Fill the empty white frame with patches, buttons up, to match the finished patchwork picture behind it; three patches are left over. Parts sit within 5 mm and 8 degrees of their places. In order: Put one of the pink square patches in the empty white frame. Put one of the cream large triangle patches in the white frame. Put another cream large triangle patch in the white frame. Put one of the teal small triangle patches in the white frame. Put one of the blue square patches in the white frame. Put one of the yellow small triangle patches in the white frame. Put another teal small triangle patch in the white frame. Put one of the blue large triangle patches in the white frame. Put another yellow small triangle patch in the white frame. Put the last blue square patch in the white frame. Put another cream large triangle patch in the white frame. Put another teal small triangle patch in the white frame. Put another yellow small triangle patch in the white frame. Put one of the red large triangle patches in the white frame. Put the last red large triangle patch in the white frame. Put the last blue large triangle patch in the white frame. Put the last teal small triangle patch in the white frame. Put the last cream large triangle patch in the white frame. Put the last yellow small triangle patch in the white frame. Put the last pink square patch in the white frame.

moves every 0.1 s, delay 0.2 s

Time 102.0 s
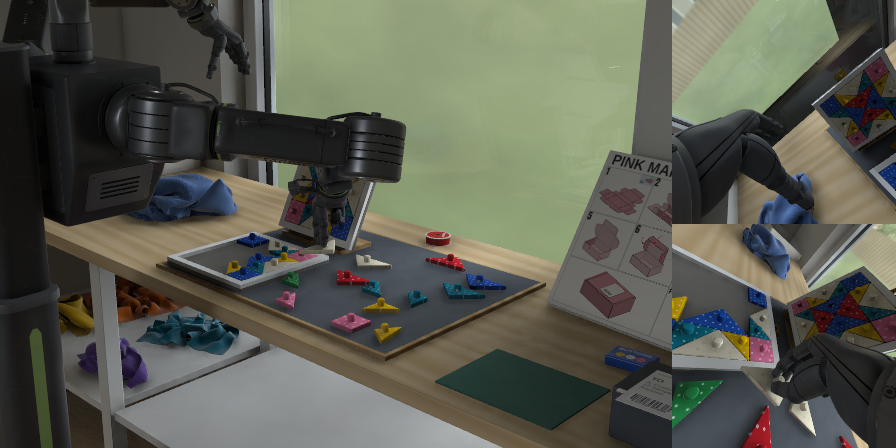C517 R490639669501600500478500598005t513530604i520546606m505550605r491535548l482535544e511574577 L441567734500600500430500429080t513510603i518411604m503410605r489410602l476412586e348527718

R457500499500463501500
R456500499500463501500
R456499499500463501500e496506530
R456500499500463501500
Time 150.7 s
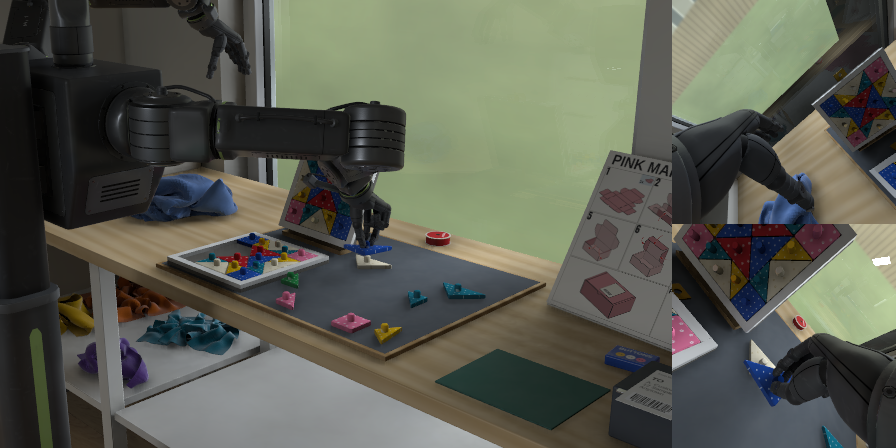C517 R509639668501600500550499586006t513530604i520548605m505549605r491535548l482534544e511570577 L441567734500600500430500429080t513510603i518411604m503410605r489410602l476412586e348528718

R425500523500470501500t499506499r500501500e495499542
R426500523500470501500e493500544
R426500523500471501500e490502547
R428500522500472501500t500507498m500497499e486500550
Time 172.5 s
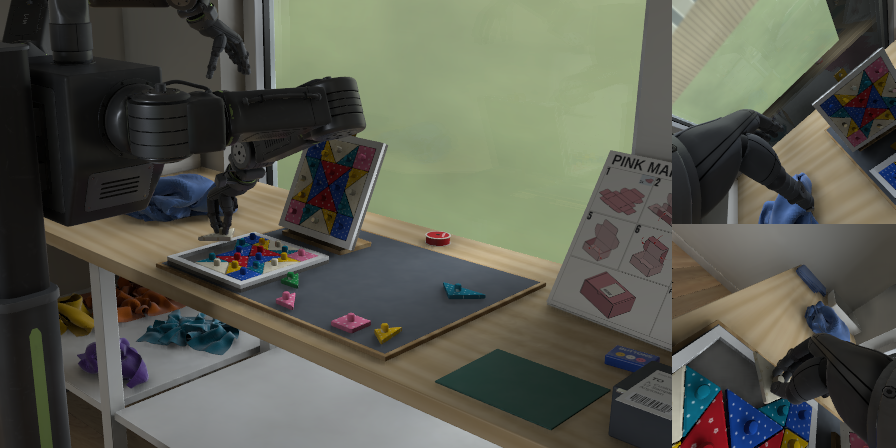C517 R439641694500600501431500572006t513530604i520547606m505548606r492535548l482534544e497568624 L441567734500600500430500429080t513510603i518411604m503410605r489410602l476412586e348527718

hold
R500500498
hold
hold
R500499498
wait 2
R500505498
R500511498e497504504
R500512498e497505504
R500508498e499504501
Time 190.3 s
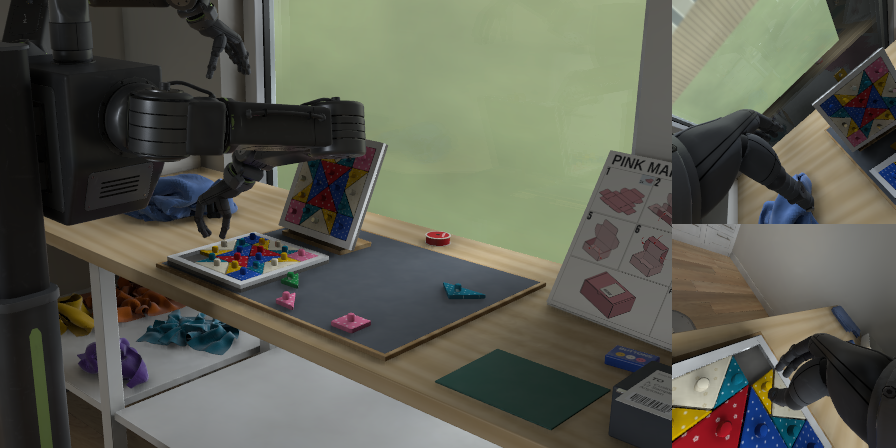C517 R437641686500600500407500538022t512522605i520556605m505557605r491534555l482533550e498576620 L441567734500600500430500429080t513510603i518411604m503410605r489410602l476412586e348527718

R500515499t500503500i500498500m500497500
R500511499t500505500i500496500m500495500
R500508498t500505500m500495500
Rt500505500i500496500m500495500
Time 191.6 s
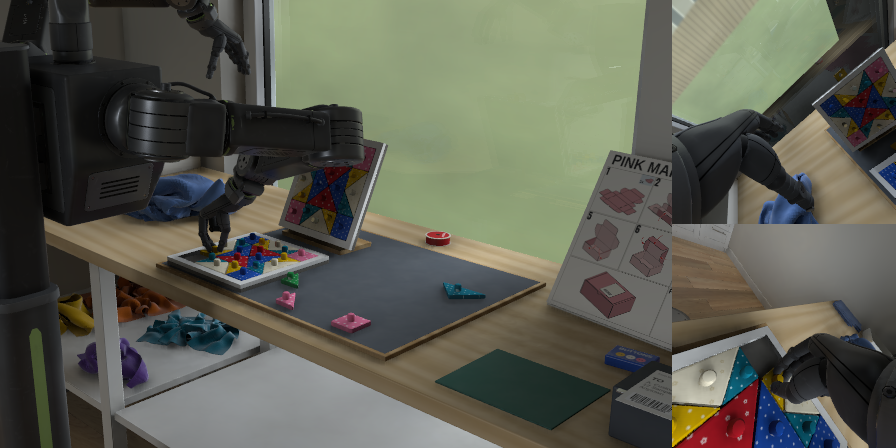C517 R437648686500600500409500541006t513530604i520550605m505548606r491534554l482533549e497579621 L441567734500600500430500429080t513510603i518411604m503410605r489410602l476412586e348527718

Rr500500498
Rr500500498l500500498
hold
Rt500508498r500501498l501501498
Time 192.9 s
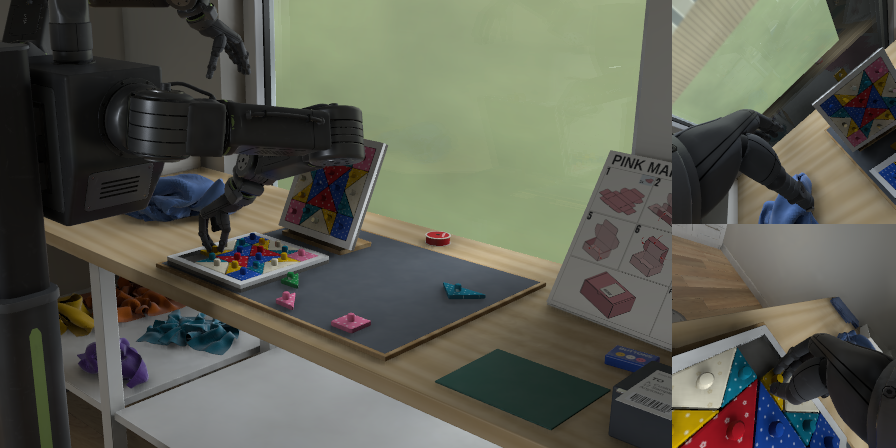C517 R437648686500600500410500544009t513529605i520551606m505549606r492534550l482533546e498578621 L441567734500600500430500429080t513510603i518411604m503410605r489410602l476412586e348527718

Ri500502500r500500503l500500502
Rt500498500l500500503
Rr500501503l500500503
R500492498t500497500i500502500m500502500r500500502
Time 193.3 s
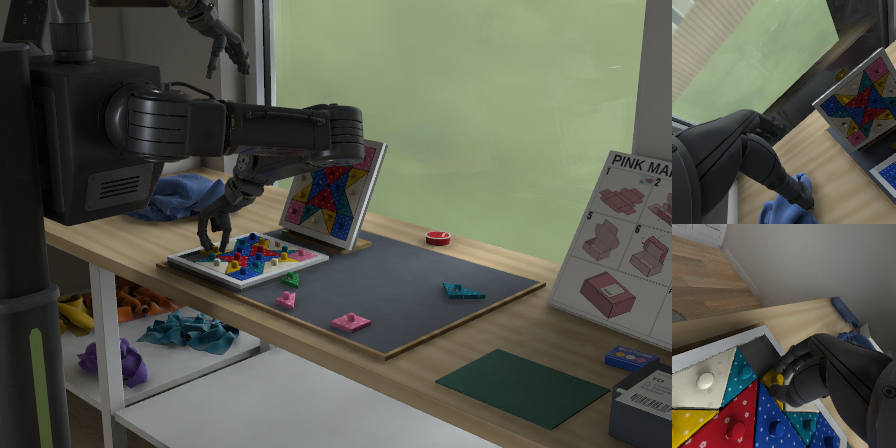C517 R437649686500600500410500544017t513525605i520555606m505554606r492533551l482533547e497579621 L441567734500600500430500429080t513510603i518411604m503410605r489410602l476412586e348527718

R501483497r500500502
R506479491
R513480482
R524483469500501500500e520487466
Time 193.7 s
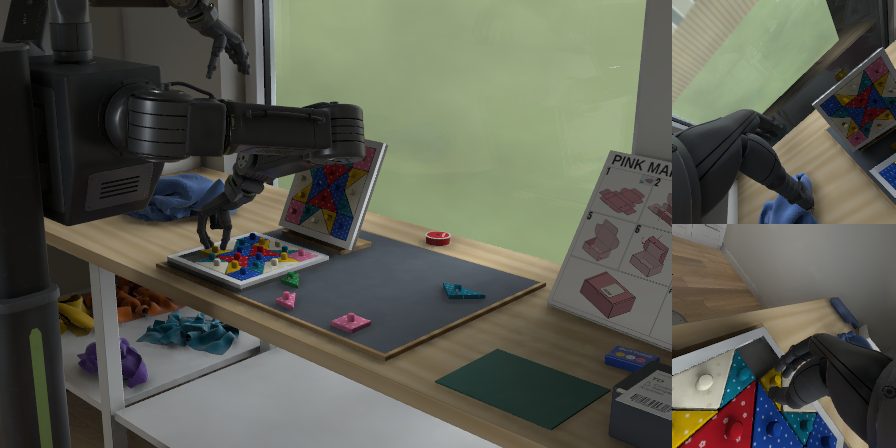C517 R437646686500600500410500544021t513523605i520556606m505556606r492534554l482533549e498577620 L441567734500600500430500429080t513510603i518411604m503410605r489410602l476412586e348527718

R533487458e523486455
R540492449500501500500
R543497443500501500500
R546499441
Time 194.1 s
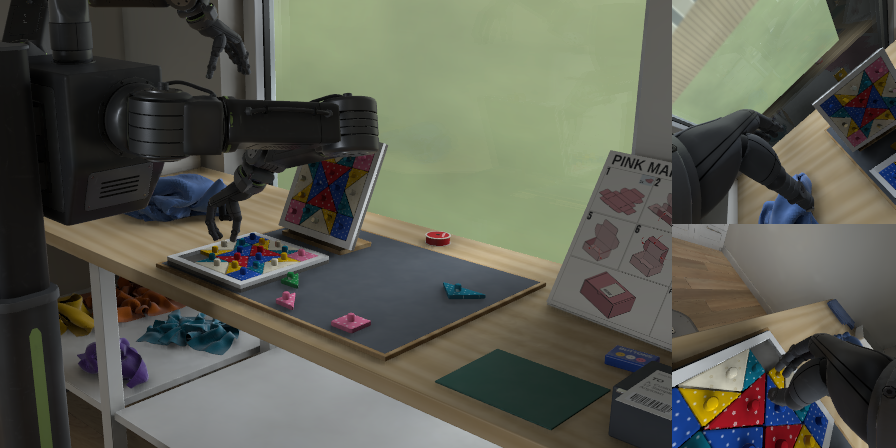C517 R445640677500600500410500545022t513522605i520557606m505557606r492534555l482533549e504572610 L441567734500600500430500429080t513510603i518411604m503410605r489410602l476412586e348527718

R546500440499501500500e510499427
R547500440499502500500e503498427
R546500439e497497427
R547500439e491498430
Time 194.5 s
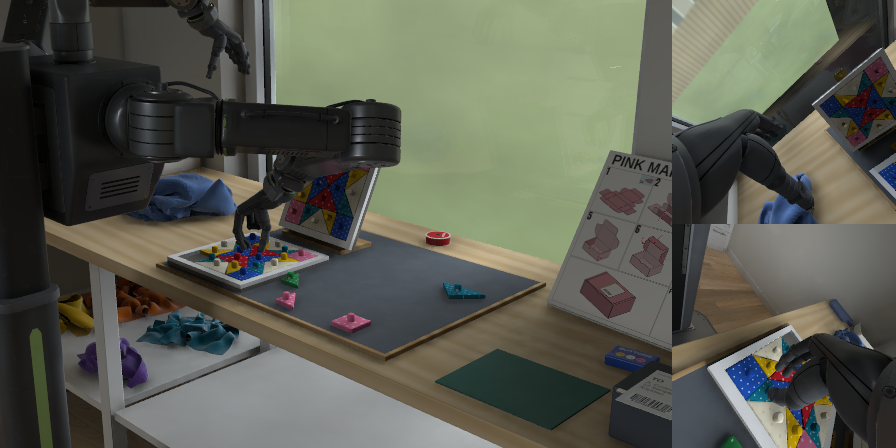C517 R461639658500600501411499546022t513522605i520557606m505557606r492534555l482533549e511571585 L441567734500600500430500429080t513510603i518411604m503410605r489410602l476412586e348527718

R547501439499501500500e486497433
R547501440
R546502440499501500500
R546504440499501500500
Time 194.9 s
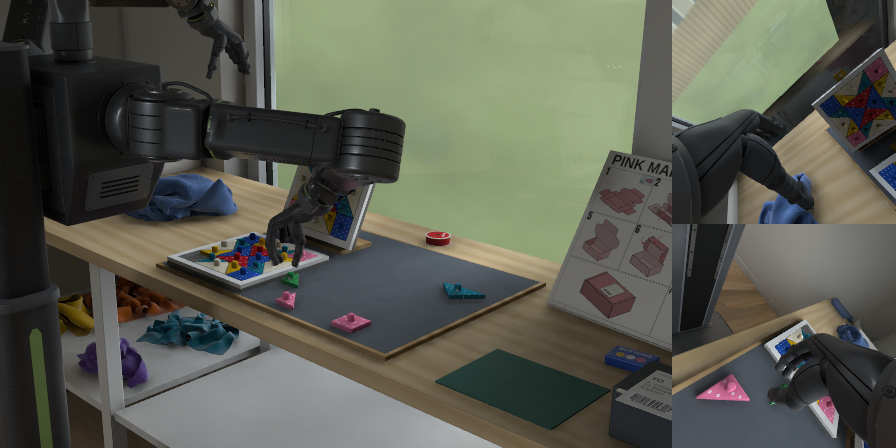C517 R478639637500600501412499547022t513522605i520557606m505557606r492534555l482533549e509570559 L441567734500600500430500429080t513510603i518411604m503410605r489410602l476412586e348527718

R546507441
R540508448499501499500
R532508458
R522506471
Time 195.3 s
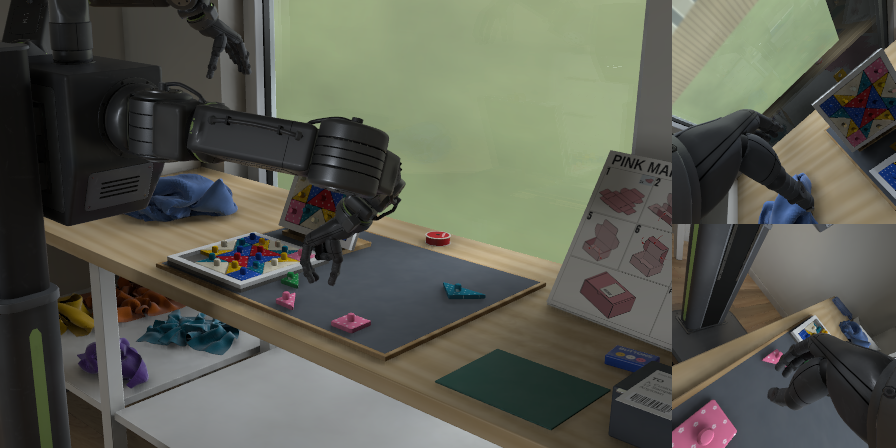C517 R494640616499600501413499549022t513522605i520557606m505557606r492534555l482533549e501570540 L441567734500600500430500429080t513510603i518411604m503410605r489410602l476412586e348527718

R514505481
R507503490
hold
hold
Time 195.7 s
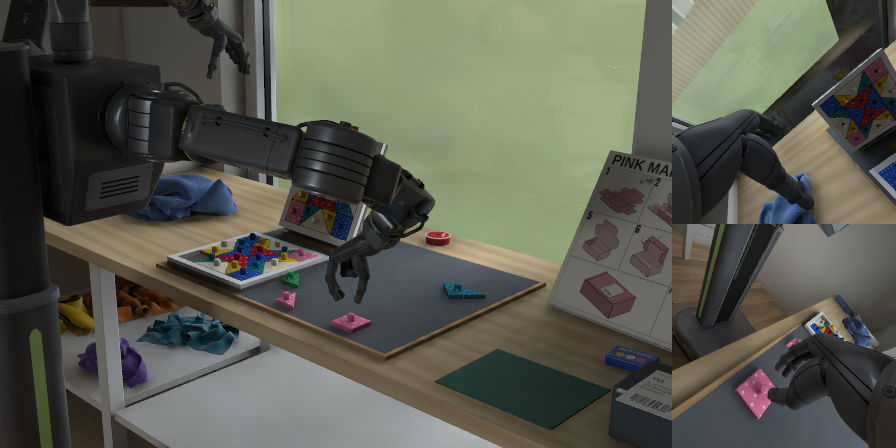C517 R504643604500600501413499549022t513522605i520557606m505557606r492534555l482533549e497569534 L441567734500600500430500429080t513510603i518411604m503410605r489410602l476412586e348527718

R499499500500501500500
hold
hold
hold
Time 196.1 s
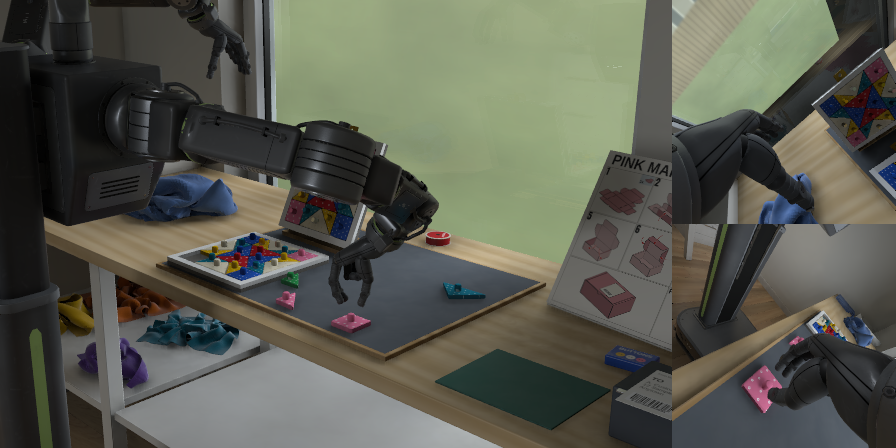C517 R505643603500600500413500550022t513522605i520557606m505557606r492534555l482533549e497569534 L441567734500600500430500429080t513510603i518411604m503410605r489410602l476412586e348527718

hold
hold
R498500501
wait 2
R499499500
hold
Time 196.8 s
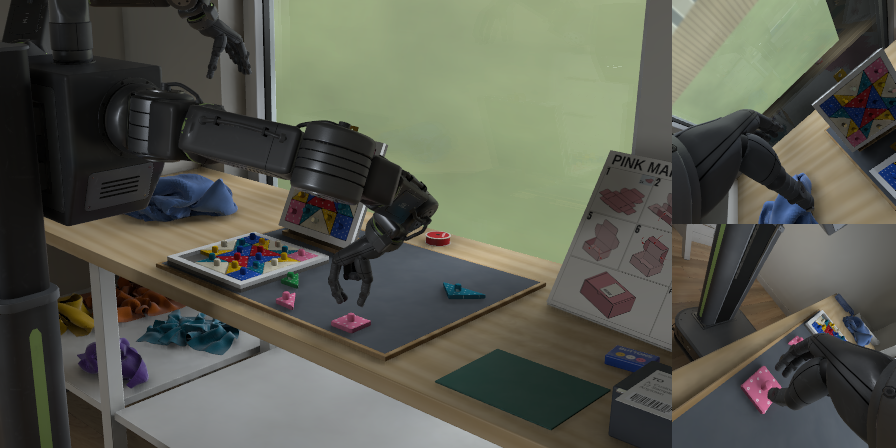C517 R504643603500600500413500550022t513522605i520557606m505557606r492534555l482533549e497569534 L441567734500600500430500429080t513510603i518411604m503410605r489410602l476412586e348527718

hold
R499506499
R500512499
R500515499
R499514499t500504500i500496500m500496500
R499511499t500506500i500494500m500494500
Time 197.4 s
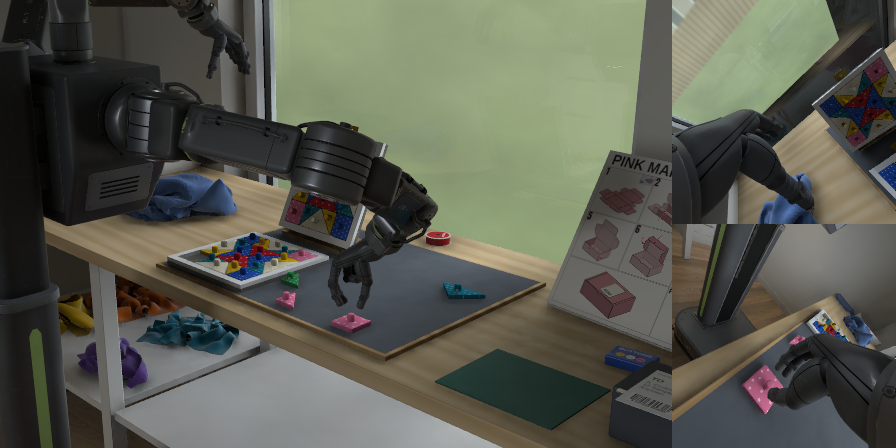C517 R504645603500600500413500550022t513522605i520557606m505557606r492534555l482533549e497570534 L441567734500600500430500429080t513510603i518411604m503410605r489410602l476412586e348527718

R499508500t500506500i500494500m500494500
Rt500506500i500494500m500494500
Rt500505500i500494500m500494500
Rt500505500i500494500m500494500
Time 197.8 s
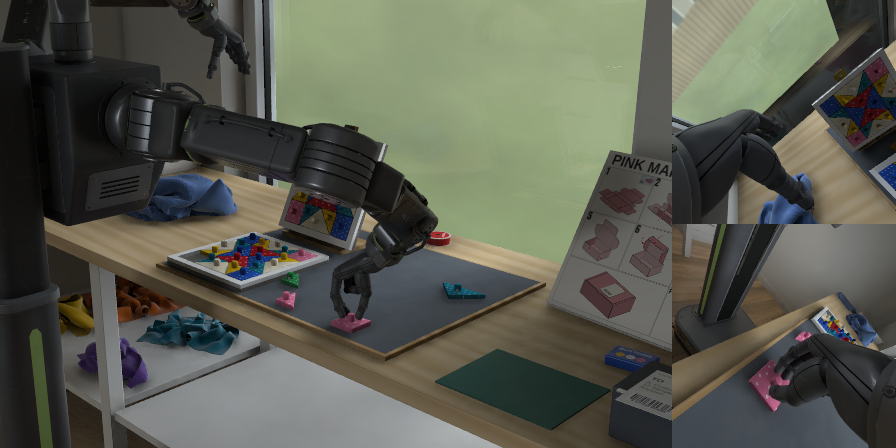C517 R505650603500600500413499550013t513527605i520552606m505552606r492534555l482533549e498571536 L441567734500600500430500429080t513510603i518411604m503410605r489410602l476412586e348527718

Rt500504499i499497499m500498499
R499500499t501509497i499497498m500497497r500500499l501500499
Rt501510496r500500497l501500498
Rt501509497
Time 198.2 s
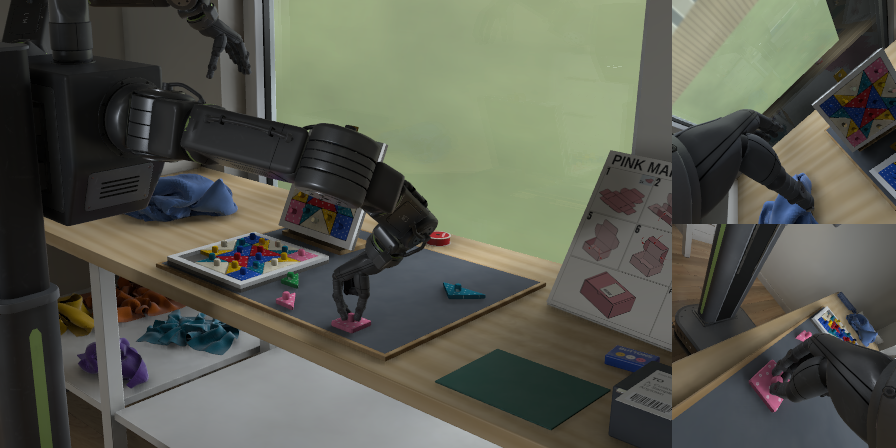C517 R505650603500600500413500550007t513528606i521548606m505548607r492534555l482533549e498571536 L441567734500600500430500429080t513510603i518411604m503410605r489410602l476412586e348527718

R499497500t500507497i499496498m499496498l500500498
R498487500t500507498m499495498r500500498l500500498
R497477502
R491472508
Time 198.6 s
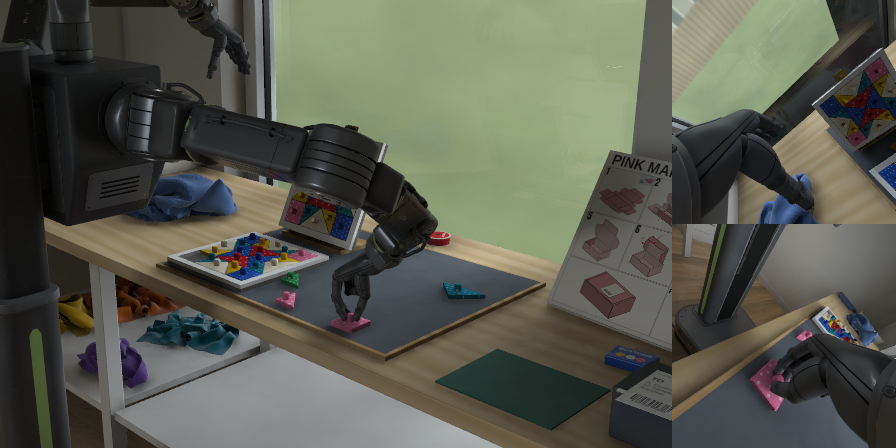C517 R505650603500600500413500550006t513530604i520549605m506549605r492534552l482533547e498571536 L441567734500600500430500429080t513510603i518411604m503410605r489410602l476412586e348527718

R483474517m500496499r500500498l500501498
R471482528
R461490539e514500520
R453496547e519500530
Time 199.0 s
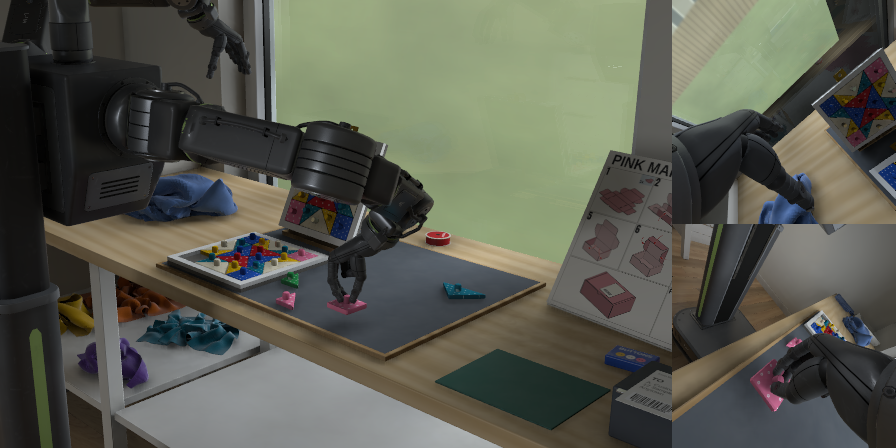C517 R502642606500600500413500550006t513530605i520548605m505548605r492534551l482533546e497569534 L441567733500600500430500429080t513510603i518411604m503410605r489410602l476412586e348527718

R449498552m500496498r500501499l500501499e523500542
R446499554
R445499554
R444499554
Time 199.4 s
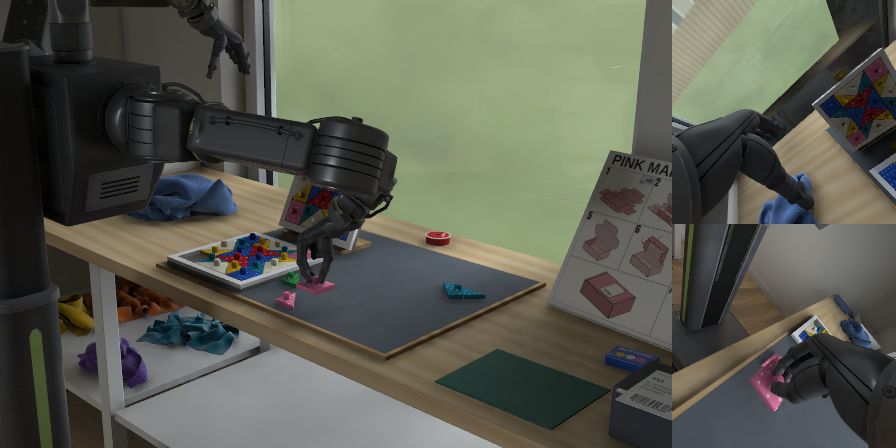C517 R487639621500600500413500550006t513530605i520548605m505548606r492534549l482534544e503569543 L441567734500600500430500429080t513510603i518411604m503410605r489410602l476412586e348527718

R444499555i499497499r499501499
R444499555e511503574
R445500555e504502579
R445500555e497502580
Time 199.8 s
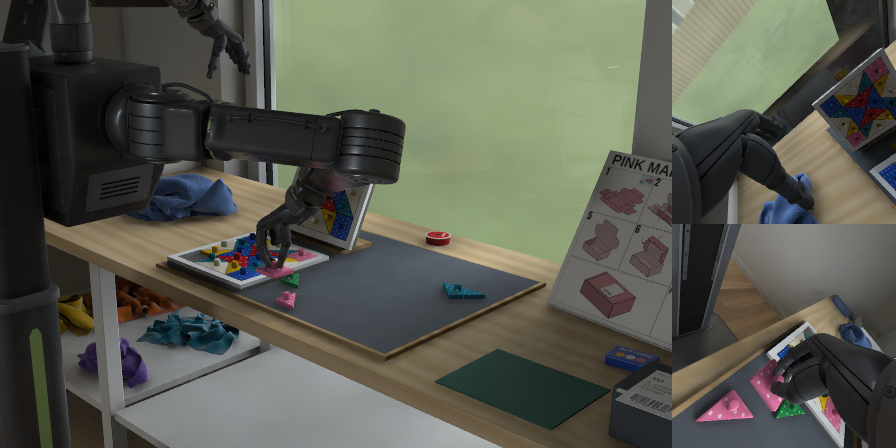C517 R468639640500600499413501550006t513529605i520548605m505548605r492535548l482535544e510571565 L441567734500600500430500429080t513510603i518411604m503410605r489410602l476412586e348527718

R445499555e489503580
R445499555e482503578
R446500553e476505573
R453502546e474505562
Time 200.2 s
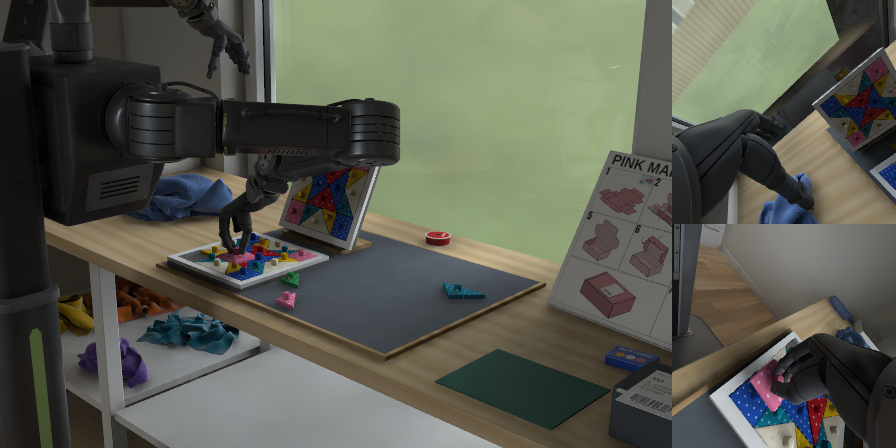C517 R449640660500600499413501550006t513529605i520548605m505548605r491535548l482535543e510571593 L441567734500600500430500429080t513510603i518411604m503410605r489410602l476412586e348527718

R462504537
R474504525
R484504515
R493503507
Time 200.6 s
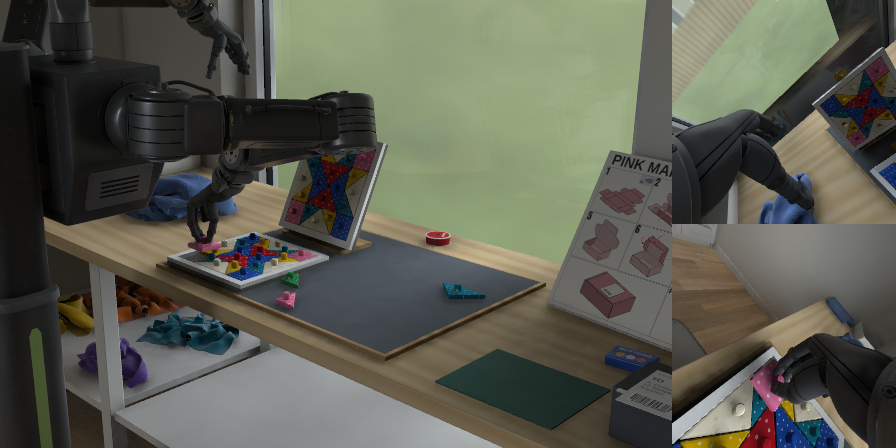C517 R432640677500600499413500550006t513529605i520548605m505548605r491535548l482535543e501573616 L441567734500600500430500429080t513510603i518411604m503410605r489410602l476412586e348527718

hold
hold
hold
hold
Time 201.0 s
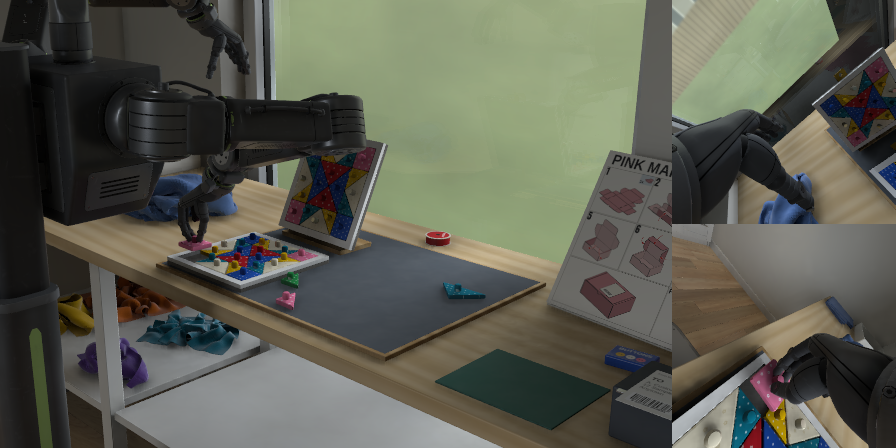C517 R428641681500600500413500550006t513529605i520548605m505548605r491535548l482535543e498574621 L441567734500600500430500429080t513510603i518411604m503410605r489410602l476412586e348527718

hold
R500499498
hold
R501499498
hold
R500500498
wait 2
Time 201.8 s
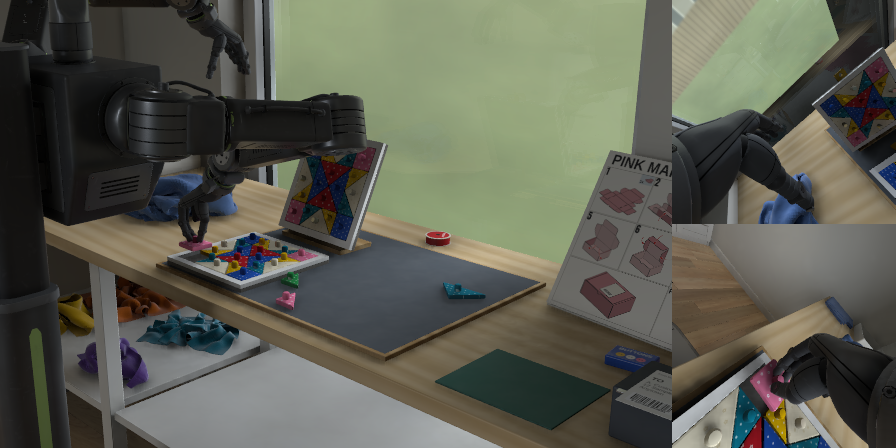C517 R428641681500600500413500550006t513529605i520548605m505548605r491535548l482535543e498574621 L441567734500600500430500429080t513510603i518411604m503410605r489410602l476412586e348527718

R500505499500498500500
R500511498500497499500
R500511498501497499500
R500508498
hold
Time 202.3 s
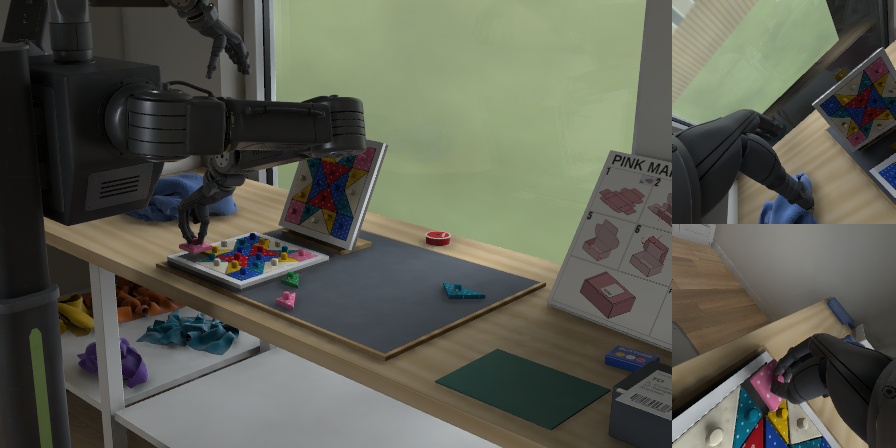C517 R428643681500600500413500549006t513529605i520548605m505548605r491535548l482535543e498575621 L441567734500600500430500429080t513510603i518411604m503410605r489410602l476412586e348527718

R500501499500500500500
hold
hold
hold
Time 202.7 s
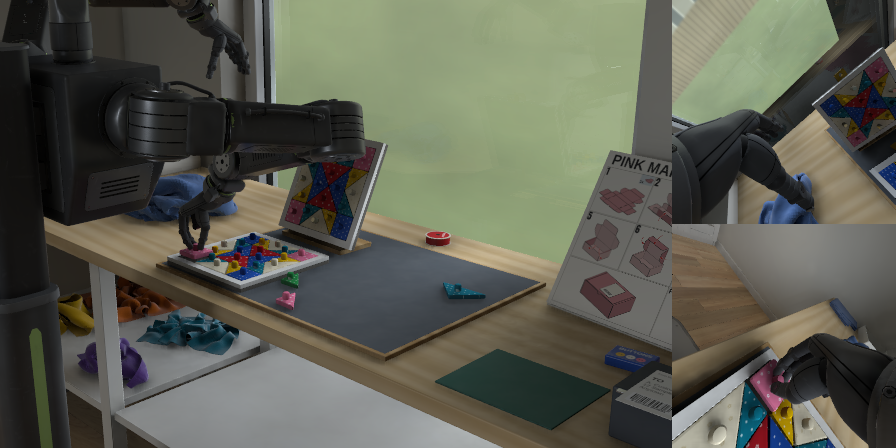C517 R428645681501600501412500547006t513529605i520548605m505548605r491535548l482535543e498577621 L441567734500600500430500429080t513510603i518411604m503410605r489410602l476412586e348527718

R500500499
R500501499
R500503499
R499505499
R499505498
R499505498
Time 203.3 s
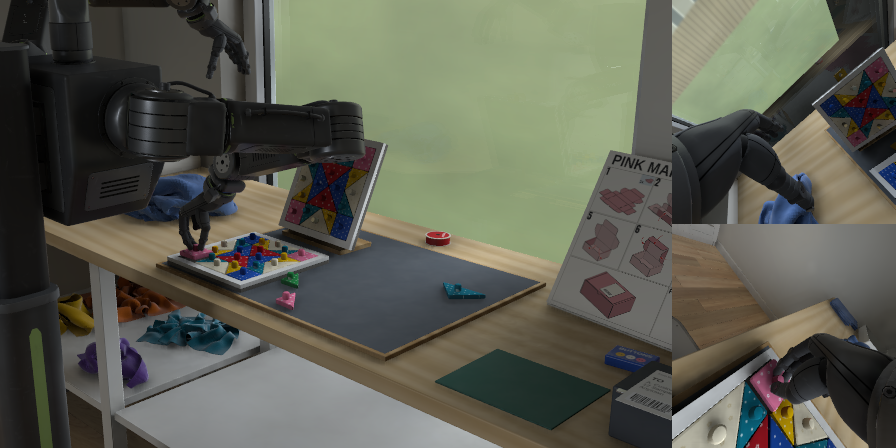C517 R428646681501600501412500547006t513529605i520548605m505548605r491535548l482535543e498577621 L441567734500600500430500429080t513510603i518411604m503410605r489410602l476412586e348527718

R500503498
R500502499
hold
hold
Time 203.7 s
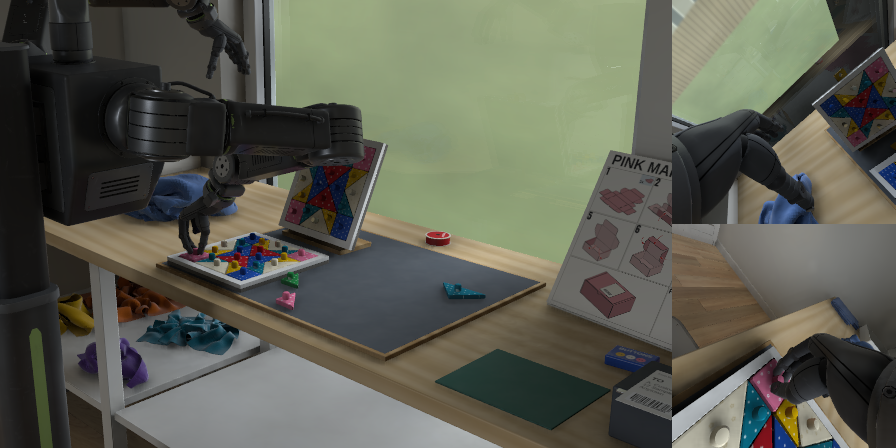C517 R428648681501600501412500547006t513529605i520548605m505548605r491535548l482535543e497578621 L441567734500600500430500429080t513510603i518411604m503410605r489410602l476412586e348527718

hold
R500501498t500504499i500499500m500498499
R500502498t500501500i500499500m500499500
Rt500499500i500501500m500501500
R500501499t500498500i500502500m500502500
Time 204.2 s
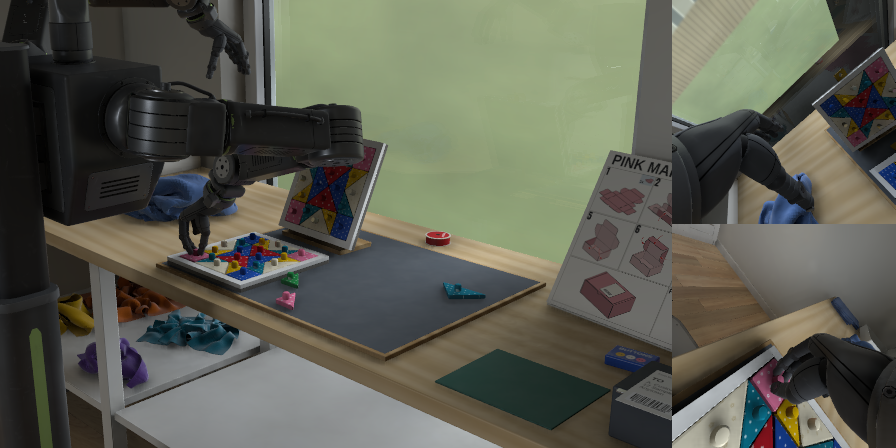C517 R428648681501600501412500547006t513529605i520549605m505548606r491535548l482535543e497579621 L441567734500600500430500429080t513510603i518411604m503410605r489410602l476412586e348527718

Rt500498500i500503500m500503500
Rt500497500i500503500m500503500
Rt500494500i500504500m500506500r500499502l500500501
Rt500494500r500498503l500498504
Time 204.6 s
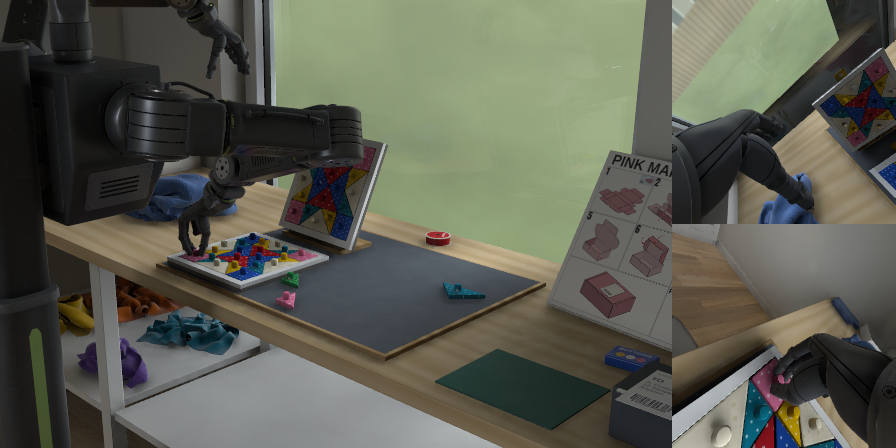C517 R428649681501600501412500547010t513528605i520551605m505550606r491535548l482535543e497579621 L441567734500600500430500429080t513510603i518411604m503410605r489410602l476412586e348527718

Rt500494500r500499505l500499503
R500499499t500495500i500503500m500503500
R500491499t500495500i500504500m500503500r500500503l500500501
R501481499500500501500t500495500i500505500m500504500l500500501
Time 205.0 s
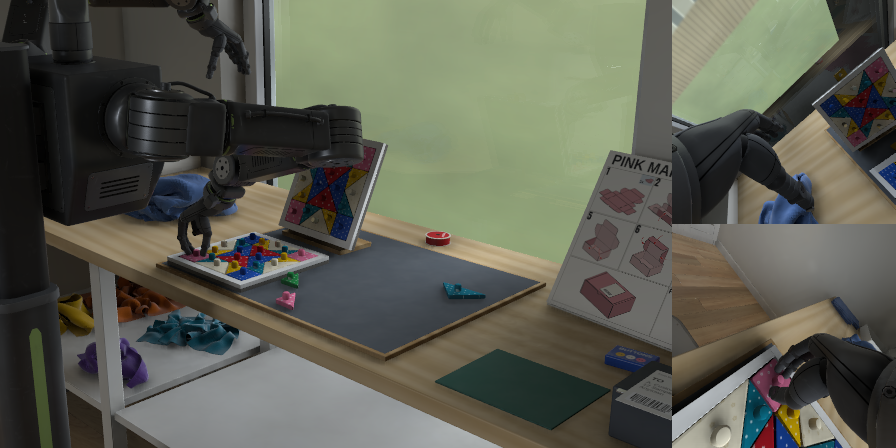C517 R428649681501600501412500547019t512523604i520554605m505555605r491534551l482534546e497579621 L441567734500600500430500429080t513510603i518411604m503410605r489410602l476412586e348527718

R507469499499502501500t500494500i500508500m500507500r500500502l500500501
R515459499500504501500t500490500i500512500m500511500l500500501e511474488
R529451500500507500500t500486500i500515500m500515500l501500501
R541446500500510500500t500488500i500512500m500512500r500500501
